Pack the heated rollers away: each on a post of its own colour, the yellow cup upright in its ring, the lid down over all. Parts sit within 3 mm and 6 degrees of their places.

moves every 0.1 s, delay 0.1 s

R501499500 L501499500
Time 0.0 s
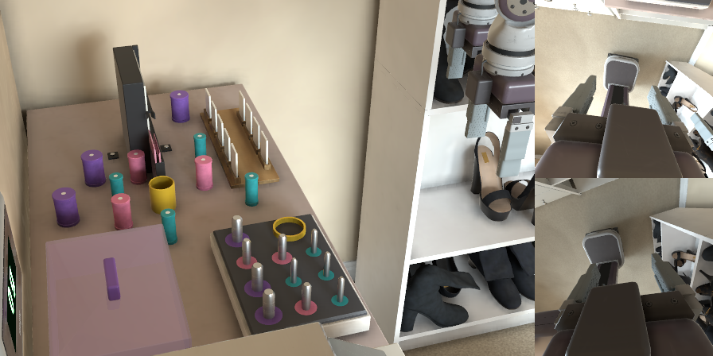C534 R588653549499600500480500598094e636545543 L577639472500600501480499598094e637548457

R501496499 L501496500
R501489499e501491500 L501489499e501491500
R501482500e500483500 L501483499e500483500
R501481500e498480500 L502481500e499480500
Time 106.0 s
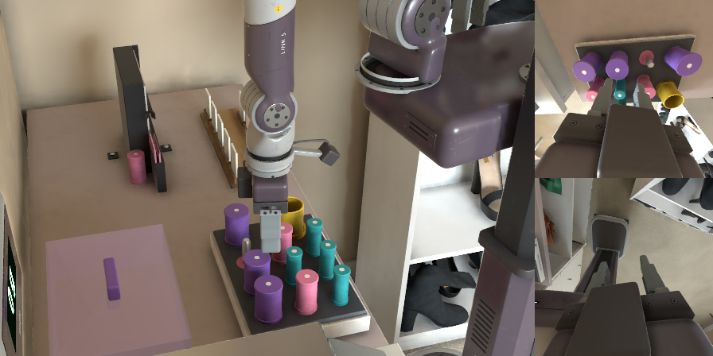C534 R594639586500600500569500573056e621522562 L500679474501600500499500600041e508552479

L492499510501519501500
L492499511501519500500
L492499511500518500500
L492499511500518500500
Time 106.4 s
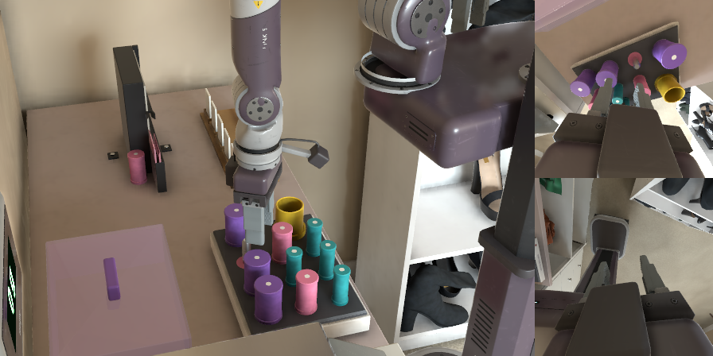C534 R594639586500600500569500573056e621522562 L496679478501600500528499596041e504552482

L492499511500518500500
L491499511500518501500
L491499511501518501500
L492499511501518500500
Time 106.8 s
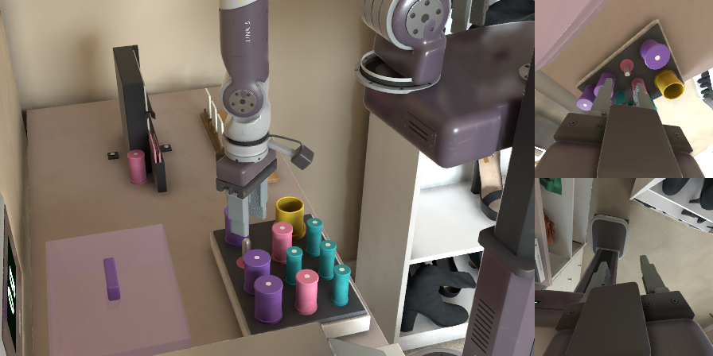C534 R594639586500600500569500573056e621522562 L492678483500600500554500584041e501552486

L491500511500518500500
L491499511500518500500
L492499511500518501500
L492499511501518501500
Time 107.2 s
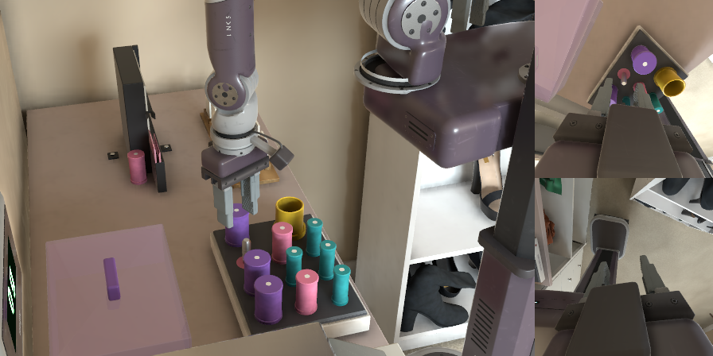C534 R594639586500600500569500573056e621522562 L487678488501600500575499566041e496552490

L491499511501518500500
L491499511500518500500
L491499512500518500500
L490499512501518501500
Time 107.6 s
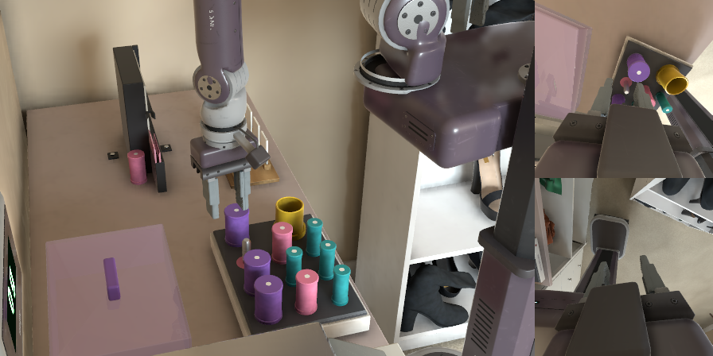C534 R594639586500600500569500573056e621522562 L483678493501600500591499542041e492551494

L491499512501518501500
L491499512502518501500
L490499512503518501500
L489500512503517501500
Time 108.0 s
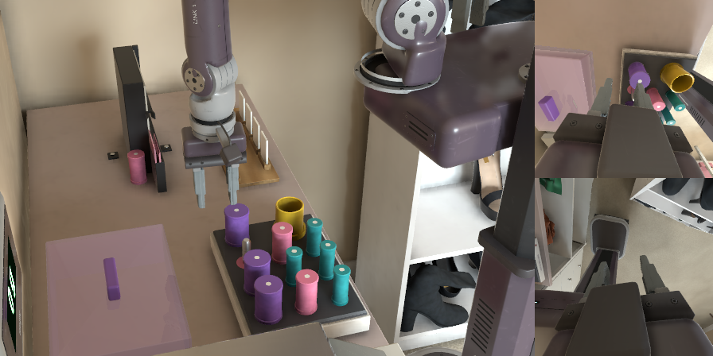C534 R594639586500600500569500573056e621522562 L478678498500600502599499516041e487551498

L489499512503512500500
L490498512503507500500
Re505505495 L489498511503504500500e499501506
L490500511502504500500e506503506
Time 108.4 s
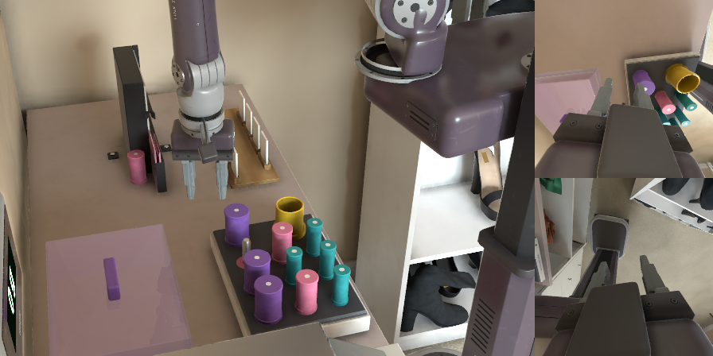C534 R594638586500600500569500573056e617519565 L474678503500600506600500499041e481551500

Re508506492 L493498510502504499500e506502503
L491494511502505499500
L489497513502505499500
L482500521504507499500
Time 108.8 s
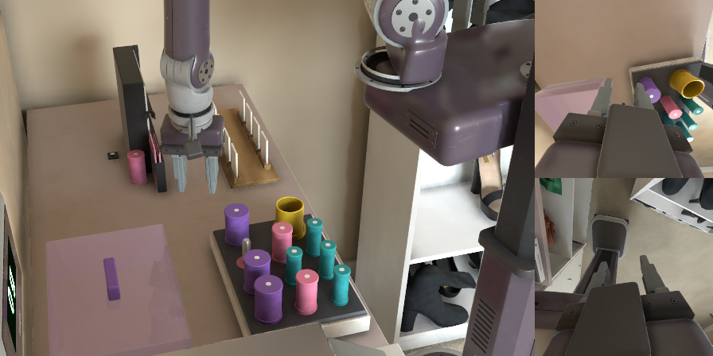C534 R594639586500600500569500573056e621522561 L470678508501600509600500493041e482552503

L472500533507510499500
L468500540509511499500
L466499542509510499500
L465500542509510498500
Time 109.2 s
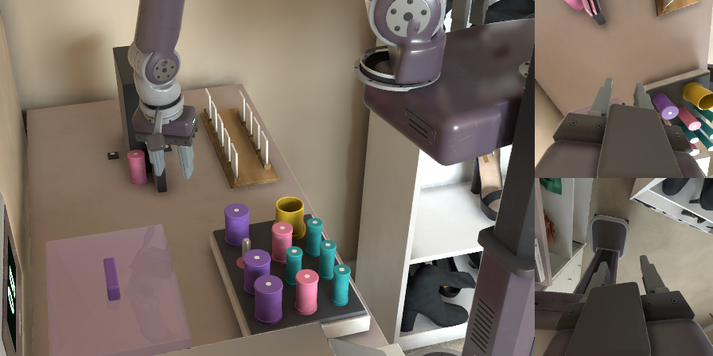C534 R594639586500600500569500573056e621522561 L457679523505598519598499478041e480556510

L465501542509509498500
L465503541509508498500
L466504540509507498500
L469506537509505498500
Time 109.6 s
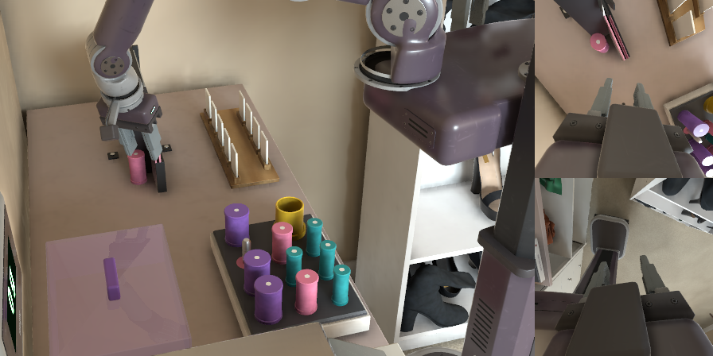C534 R594639586500600500569500573056e621522561 L442680540512595529594498465041e475567517

L474508533508504498500
L481510524506503499500
L489512514
L496509507502501501500
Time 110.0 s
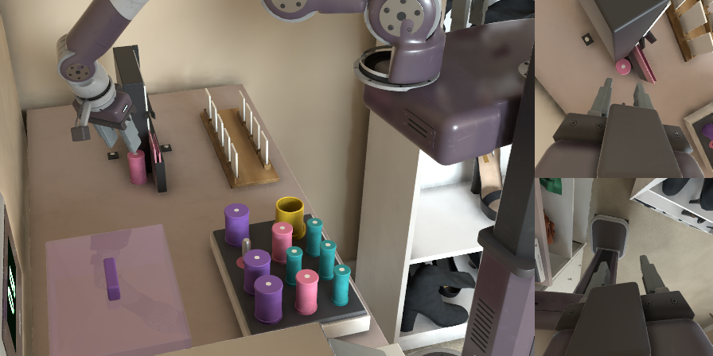C534 R594639586500600500569500573056e621522561 L431685553518592536591498460041e471583522

L500505502
hold
L500499500
hold
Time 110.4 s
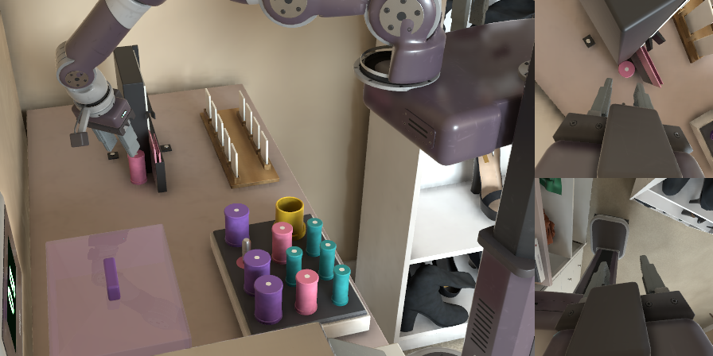C534 R594639586500600500569500573056e621522561 L431687554517591537591499459041e471587523

hold
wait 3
L502498499
L502498498
hold
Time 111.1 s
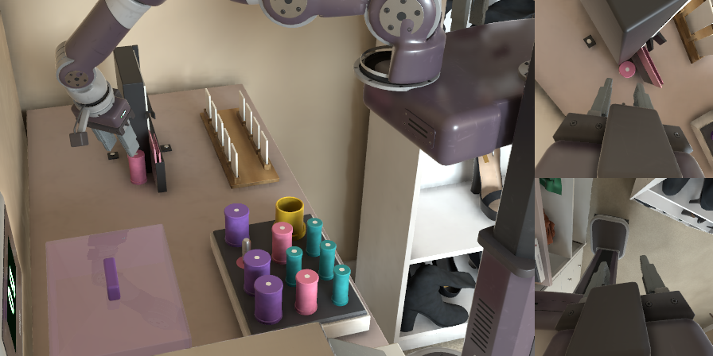C534 R594639586500600500569500573056e621522561 L431687554517591537591500459041e471587523

hold
L505501502
L507504505
L507509507
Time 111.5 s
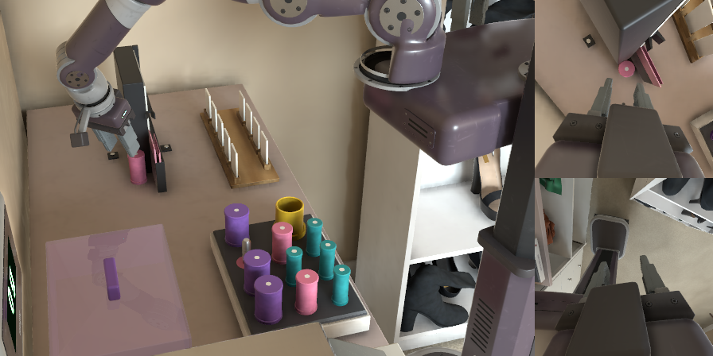C534 R594639586500600500569500573056e621522561 L431687554517591537591500459041e471587523

L507512507
L505513506
L504512505
L504511504
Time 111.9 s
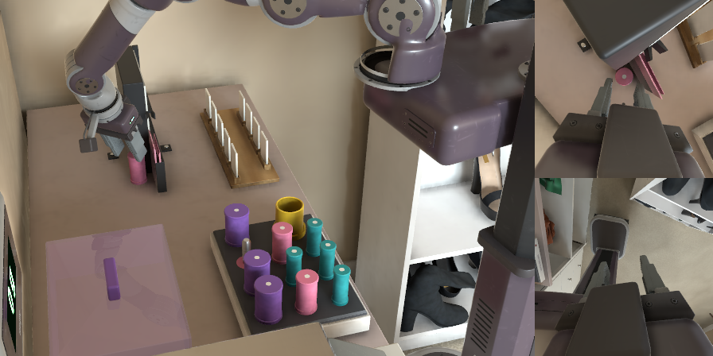C534 R594639586500600500569500573056e621522561 L433693557517591537591499459041e471590525

L503509504
L503507503
L502504502
L501502501
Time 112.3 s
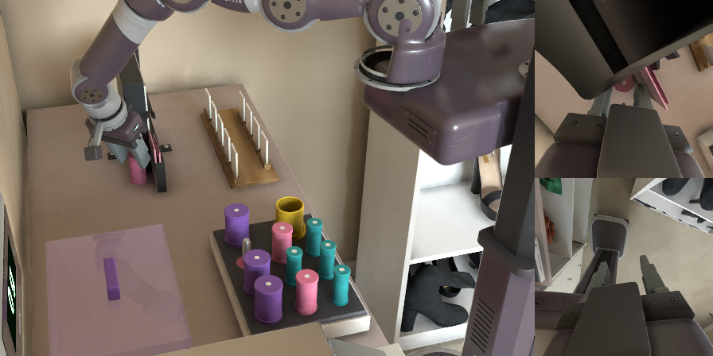C534 R594639586500600500569500573056e621522561 L435697559517591537591499459041e471594526

hold
hold
L501499500500499500460
hold
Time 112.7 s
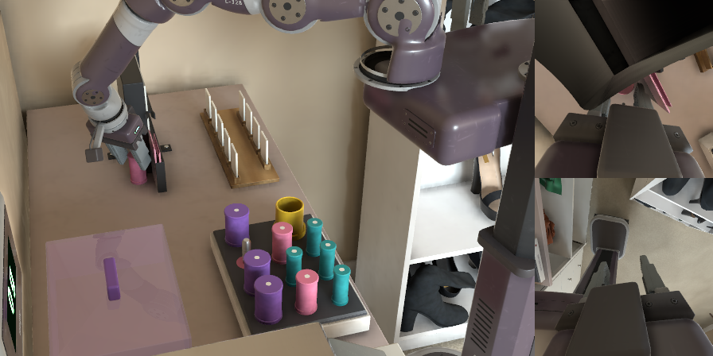C534 R594639586500600500569500573056e621522561 L434698559517591537591499459041e471595526

hold
hold
L502499499
L502496497
L501493495
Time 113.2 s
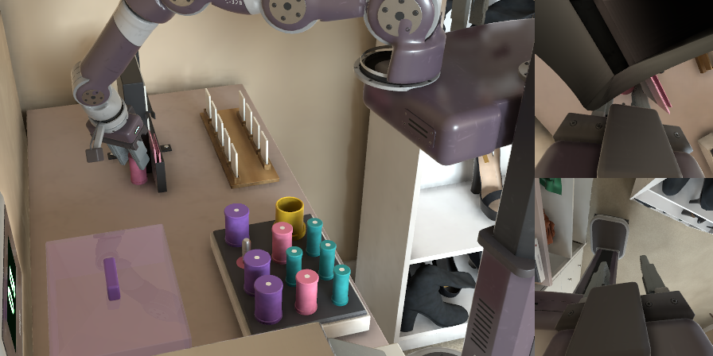C534 R594639586500600500569500573056e621522561 L435698559517591537592499460033e471595526

L500487492
L499482489
L499479486
L500478486
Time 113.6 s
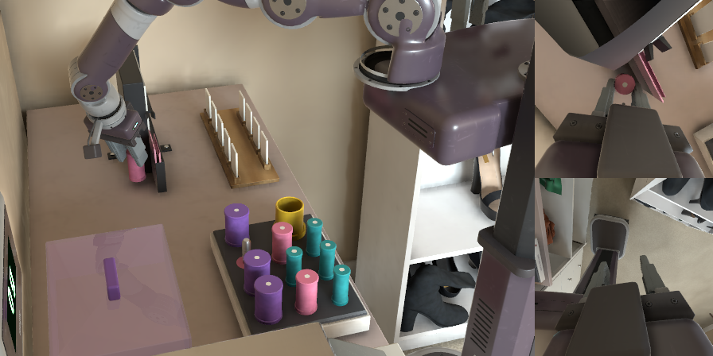C534 R594639586500600500569500573056e621522561 L434694556517591537592500460033e471590524

L500478488
L501479492500501500500
L505475492
L510471489500500500500
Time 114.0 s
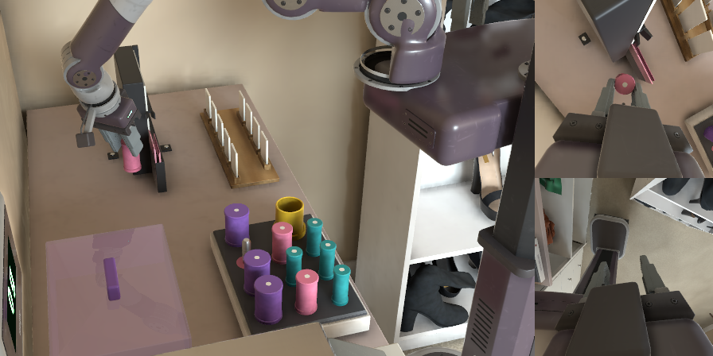C534 R594639586500600500569500573056e621522561 L434685551517591537591500459033e471582521

L518469481500498500500
L525472474500498499500
L530477468500497499500
L533483464500496499500
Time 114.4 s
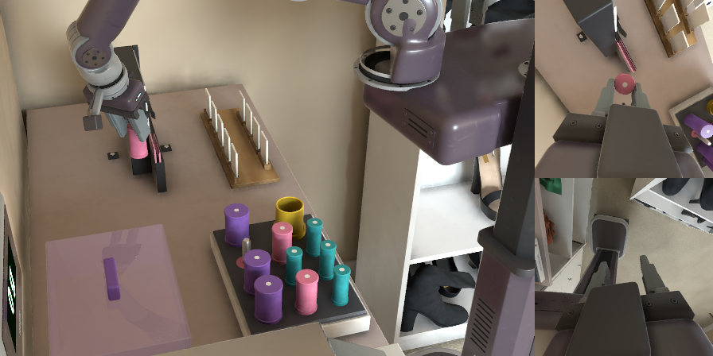C534 R594639586500600500569500573056e621522561 L440672543515591538592500462033e475566516

L535488462500496499500
L536491462500495499500
L536495462500494499500
L536497461499493499500
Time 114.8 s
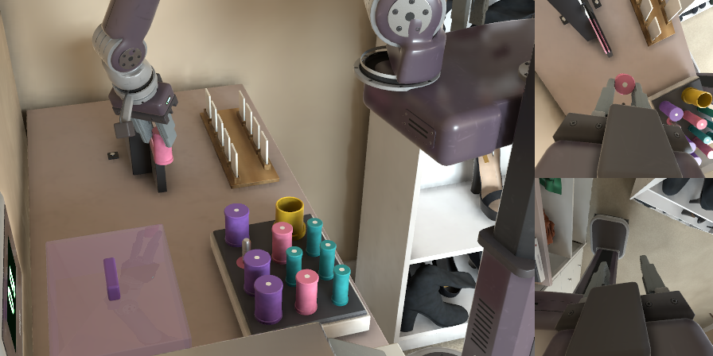C534 R594639586500600500569500573056e621522561 L455667527513591539595500468033e481553505

L536499461499491499500
L536500461500490500500
L536501462500489500500
L535501462499488499500
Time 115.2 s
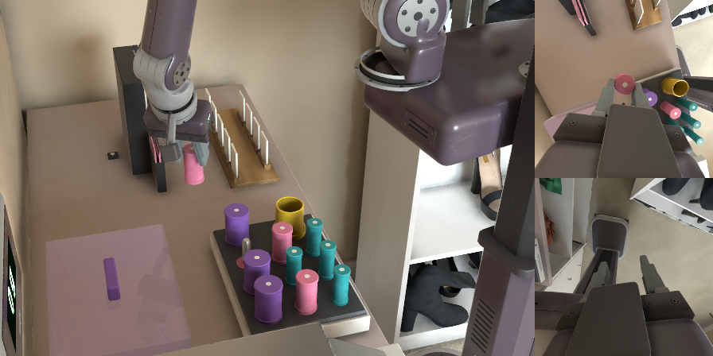C534 R594639586500600500569500573056e621522561 L470666510507591541598501481033e487548492

L535502462499486499500
L533504464499485499500
L530506468499486499500
L525507473500488499500
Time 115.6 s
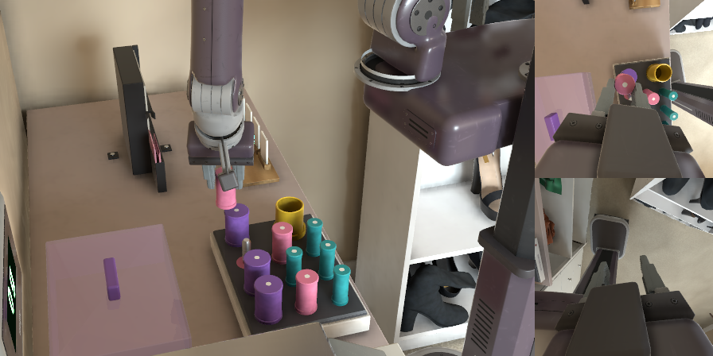C534 R594639586500600500569500573056e621522561 L484667493499591541600500502033e496546476

L518508481499490499500
L511508489499493499500
L506506494
L503504498
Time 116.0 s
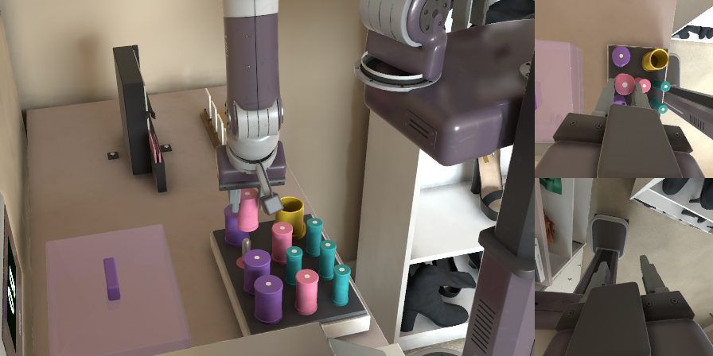C534 R594639586500600500569500573056e621522561 L492671484494591541598499517033e501549465

hold
hold
hold
hold
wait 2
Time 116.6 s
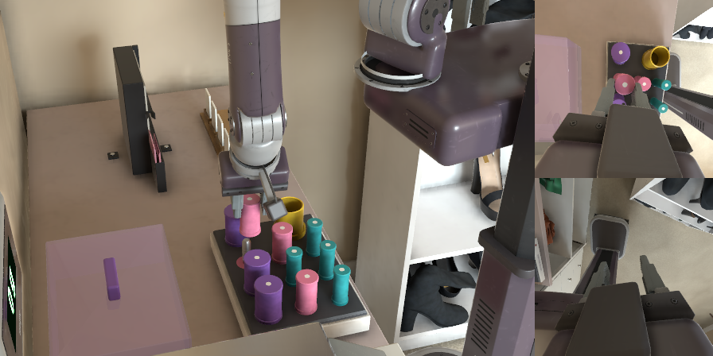C534 R594639586500600500569500573056e621522561 L493672484494591540598499518033e501550464

hold
L500500502
hold
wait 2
L499503500
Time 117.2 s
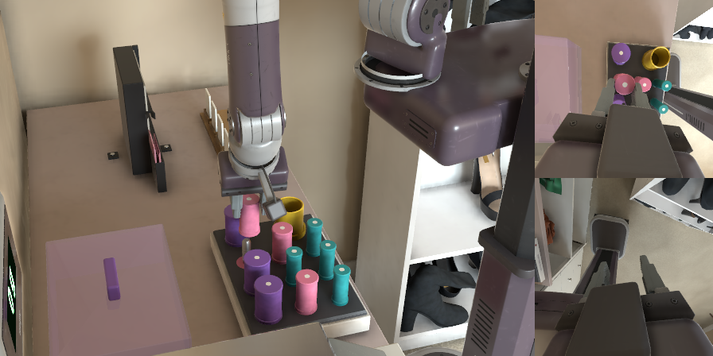C534 R594639586500600500569500573056e621522561 L493672484494591540598499518033e501550465

L497508499
L497514499
L498519500
L500522501
